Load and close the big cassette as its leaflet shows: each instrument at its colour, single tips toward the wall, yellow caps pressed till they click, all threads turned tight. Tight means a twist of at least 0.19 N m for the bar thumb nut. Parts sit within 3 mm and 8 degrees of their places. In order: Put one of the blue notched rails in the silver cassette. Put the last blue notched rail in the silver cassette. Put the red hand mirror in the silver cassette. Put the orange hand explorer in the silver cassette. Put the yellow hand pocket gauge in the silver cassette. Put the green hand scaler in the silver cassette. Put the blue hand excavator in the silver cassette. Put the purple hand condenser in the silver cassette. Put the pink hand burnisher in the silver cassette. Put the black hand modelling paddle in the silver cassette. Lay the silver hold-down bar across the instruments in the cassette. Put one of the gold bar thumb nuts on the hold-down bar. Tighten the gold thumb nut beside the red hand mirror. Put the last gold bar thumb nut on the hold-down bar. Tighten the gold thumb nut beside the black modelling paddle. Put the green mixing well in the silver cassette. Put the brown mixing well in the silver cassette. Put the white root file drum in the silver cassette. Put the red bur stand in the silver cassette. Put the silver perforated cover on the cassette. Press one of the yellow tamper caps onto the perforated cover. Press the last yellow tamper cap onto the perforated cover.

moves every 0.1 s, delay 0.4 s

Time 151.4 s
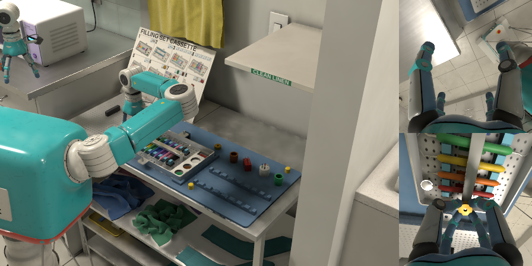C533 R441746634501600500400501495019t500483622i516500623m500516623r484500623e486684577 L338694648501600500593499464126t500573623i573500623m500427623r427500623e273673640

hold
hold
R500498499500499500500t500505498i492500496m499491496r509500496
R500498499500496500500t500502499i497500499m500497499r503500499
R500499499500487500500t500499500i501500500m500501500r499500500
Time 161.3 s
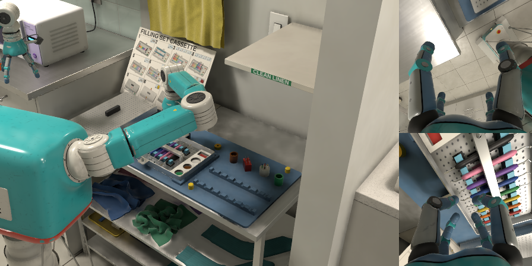C533 R484739624500600500405501530037t500475624i525500623m500525623r475500623e501681554 L338694648501600499593499464126t500573623i573500623m500427623r427500623e273672640

R541509491501492499500
R530514492500495500500
R517515495500497500500
R507512498500498499500
R502506499
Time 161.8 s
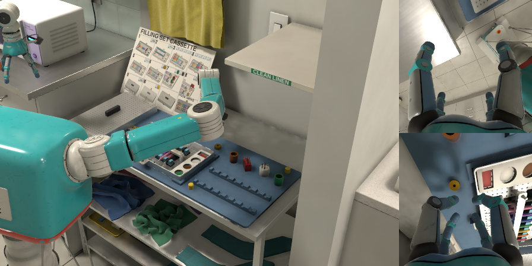C533 R512742618501600500401501511037t500475624i525500623m500525623r475500623e505684545 L338694648501600500593499464126t500573623i573500623m500427623r427500623e273672640

R500501500
R499499500
hold
hold
hold
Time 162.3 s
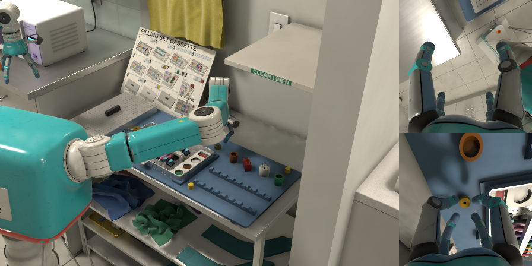C533 R517747617501600499400501508037t500475624i525500623m500525623r475500623e505686545 L338694648501600500593499464126t500573623i573500623m500427623r427500623e273672640

R500503500500499501500
R500508500
R500511500
R500510500
R500507499
R500504499e501499500
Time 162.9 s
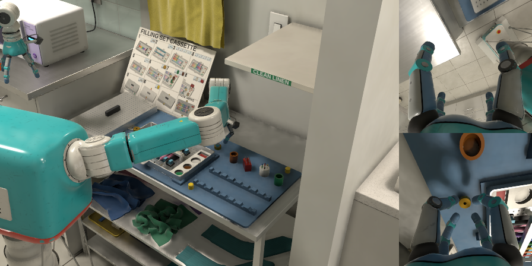C533 R517749617500600499400500507037t500475624i525500623m500525623r475500623e505687546 L338694648501600500593499464126t500573623i573500623m500427623r427500623e273672640

Re500498500
R499499500
hold
hold
R500498499t500505500i497500501m500495500r504500500
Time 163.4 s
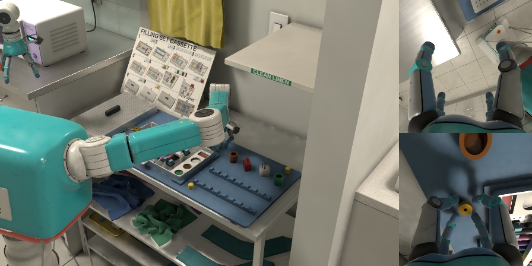C533 R517754617500600499400500507037t500475624i525500623m500525623r475500623e505688546 L338694648501600500593499464126t500573623i573500623m500427623r427500623e273672640

Rt500506500i496500501m500494500r505500500
Rt500506499i496500500r505500500
Rt500506500i494500500m500494500r505500500
Rt500506500i494500500m500494500r505500500
Rt500505500i495500500m500494500r505500500
Rt500500499i494500500m500499499r501500500
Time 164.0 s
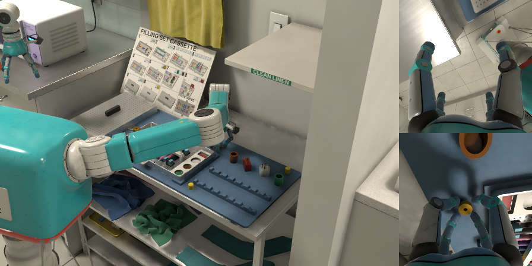C533 R517754617500600499400500507028t500480624i522500624m500521624r478500623e505688546 L338694648501600500593499464126t500573623i573500623m500427623r427500623e273672640

Rt500505498i495500498m500493497r505500498
Rt500510495i489500494m500487493r511500494
Rt500514493i484500490m500481490r517500491
R500497499i483500491m500481490r517500491
R500491499501499500500i484500492
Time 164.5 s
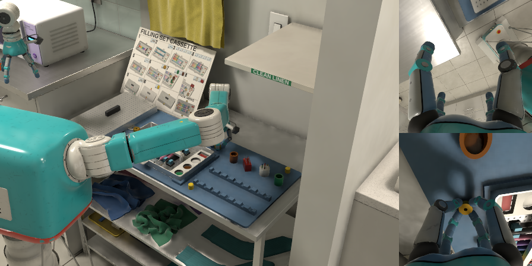C533 R517754617500600499400500507022t500483624i517500624m500518624r482500624e505688546 L338694648501600500593499464126t500573623i573500623m500427623r427500623e273672640

R499485499501497500500
R498483499500487500500
R498484499500475500500
R497484497500465500500
R494483496500459499500
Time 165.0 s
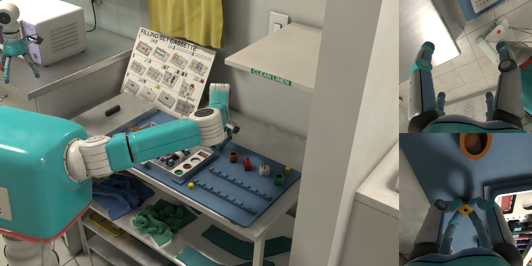C533 R517752617500600500400500506019t500484623i516500623m500517623r483500623e505687546 L338694648501600499593499464126t500573623i573500623m500427623r427500623e273672640

R491485495500456499500
R490488493500454500500
R489490492500454500500
R488492493500454500500e501495493
R488494493500454500500e501496492
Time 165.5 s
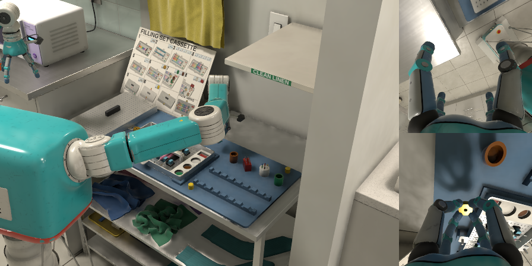C533 R515743616501600499413500450019t500484623i516500623m500517623r483500623e506685544 L338694648501600500593499464126t500573623i573500623m500427623r427500623e273672640

R489495493500454500500e501498493
R489497493500453500500e501499493
R489496493500453500500e501499495
R488496493500454500500e501499494
R488498493500454500500e501499493
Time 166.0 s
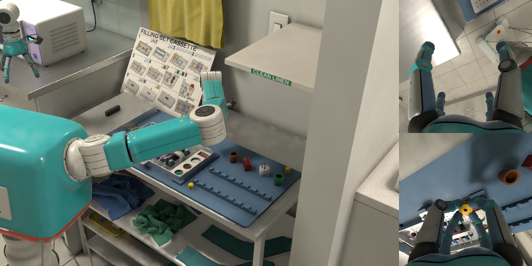C533 R509740612501600499483500402019t500484623i516500623m500517623r483500623e506683540 L338694648501600500593499464126t500573623i573500623m500427623r427500623e273672640

R489498493500454500500e501499493
R489498493500454500500e501500494
R489498493500454500500e501500494
R489499493500454500500e501500494
R488498493500453501500e500498496
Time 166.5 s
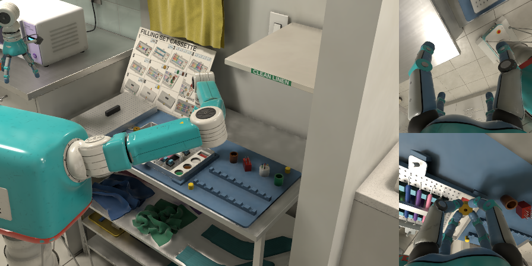C533 R503739609501600500565499424019t500484623i516500623m500517623r483500623e507682536 L338694648501600500593499464126t500573623i573500623m500427623r427500623e273672640

R488499493500453500500
R488499493500454500500
R488498492500454500500
R487499492500454500500
R486500492500454500500
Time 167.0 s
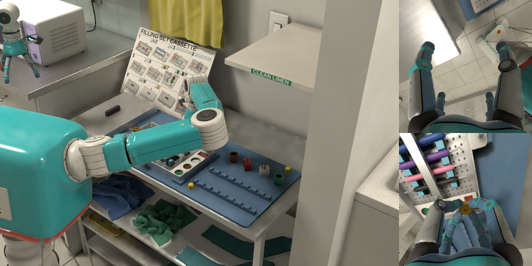C533 R497739606501600500600499502019t500484623i516500623m500517623r483500623e507682533 L338694648500600499593499464126t500573623i573500623m500427623r427500623e273673640

R486500492500455500500
R486500491500457500500
R487501492500463500500
R489502493499471500500e500499499
R493502495499479500500e500498499
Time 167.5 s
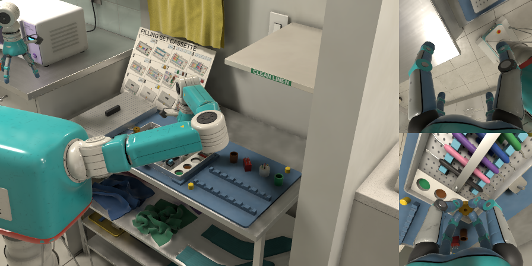C533 R490739602501600500563499578019t500484623i516500623m500517623r483500623e508682531 L338694648501600500593499464126t500573623i573500623m500427623r427500623e273672640

R496502497500486500500e500499499
R498501499500493500500
hold
Rm499482491
Rm499482491
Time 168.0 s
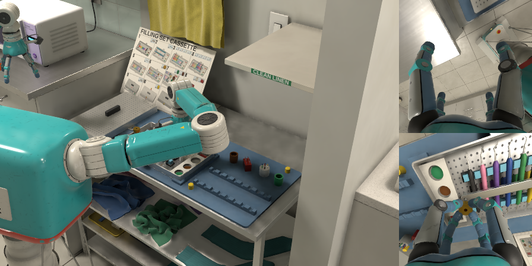C533 R484741599501600500511500599019t500484623i516500623m500517623r483500623e508682530 L338694648501600499593499464126t500573623i573500623m500427623r427500623e273672640

R500499499501500500500m499482491
R500501498m499482491
R500504498502501500500m499482491
R501505498m499482491
R501504499m499482491
R500503499m499482491
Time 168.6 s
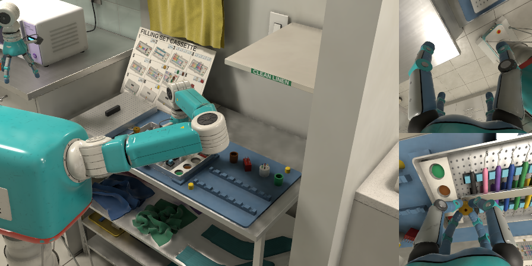C533 R484742598501600500507500600019t500484623i516500623m500517623r483500623e508682530 L338694648501600500593499464126t500573623i573500623m500427623r427500623e273672640

R499502499m499482491
R500501499m498482491
Rm498482491
Rm498482491
Rm498482491
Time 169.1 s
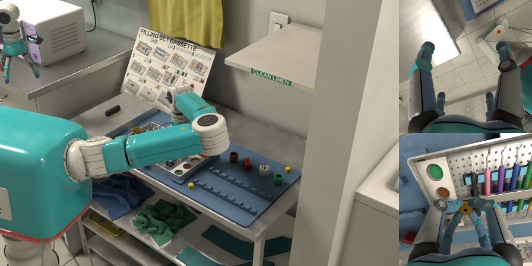C533 R484744598501600502508498600019t500485623i516500623m500517623r483500623e508683529 L338694648501600500593499464126t500573623i573500623m500427623r427500623e273672640

R500499499500502500500m498482491
R500499499500510500500m498482491
R500499499500520500500m498482491
R500499500499535500500m498482491
R500499500499549500500m498482491
R500499500500554500500m498482491
R500499499501555500500i484500491m498482491
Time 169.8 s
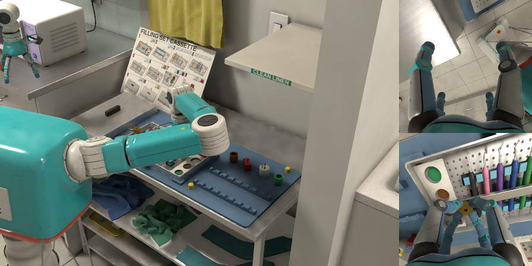C533 R484744598501600502523498597019t500485623i516500623m500517623r484500623e508683529 L338694648501600500593499464126t500573623i573500623m500427623r427500623e273672640

R500499499501555501500m498482491e499496500
R500499499500555501500t500512494m498482491
R500499499500555500500m498482491
R500499499500555500500m498482491
R501499499500555500500m498482491
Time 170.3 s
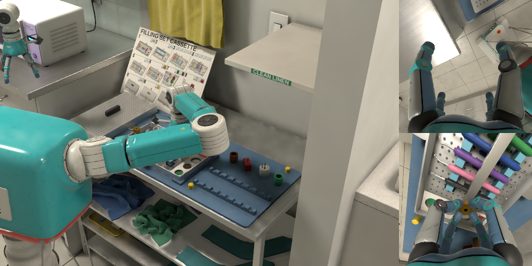C533 R484744598501600501594499535019t500485623i516500623m500517623r484500623e508683530 L338694648501600500593499464126t500573623i573500623m500427623r427500623e273672640

R501499499500555501500m498482491
R500499499501555500500m498482491e499496500
R500499499501555500500i484500492m498482491
R500499499500555500500m498482491
R500499499500555501500m498482491
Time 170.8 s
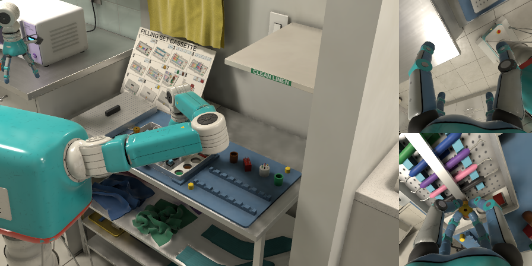C533 R484744599501600500578499437019t500484623i516500623m500517623r484500623e508683530 L338694648501600499593499464126t500573623i573500623m500427623r427500623e273672640

R500499498500555501500m498482491
R500499498500555500500m498482491
R500499499500555500500m498482491
R499499499500555500500m498482491e499496501
R499499499500555500500m498482491
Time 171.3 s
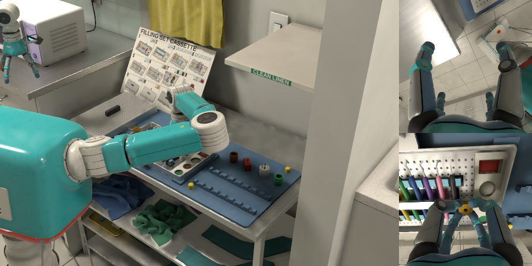C533 R484744598501600500485500401019t500484623i516500623m500516623r484500623e508682530 L338694648501600500593499464126t500573623i573500623m500427623r427500623e273672640

R499499499500555500500m498482491
R500499499501555501500m498482491
R499499499501555501500m498482491
R499499499500555500500m498482491
R499500499500555500500m498482491
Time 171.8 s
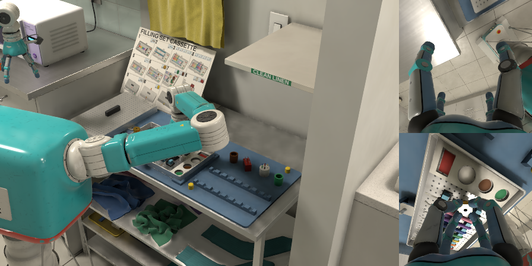C533 R485745598501600500407501463019t500484623i516500623m500516623r484500623e507681530 L338694648501600500593499464126t500573623i573500623m500427623r427500623e273672640

R500500499500555501500m498482491e499497501
R500499499500551501500m498482491
R500499499500532500500m498482491
Rm498482491
R500499499500502500500m498482491
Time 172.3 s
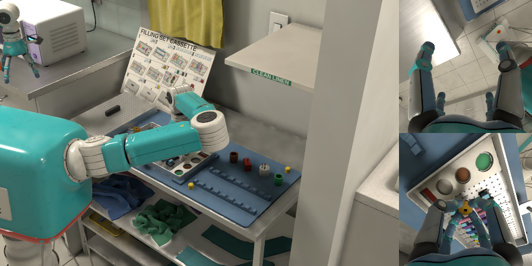C533 R484745598501600501421500561019t500484623i516500623m500517623r483500623e507680530 L338694648501600500593499464126t500573623i573500623m500427623r427500623e273672640

Rm498482491
Rm498482491
Rt500509495i488500494m498486493r512500494
R500500499500499500500t500503499i496500498m499495498r504500498
R500499499500496500500t500499500i501500500m500501500r499500500
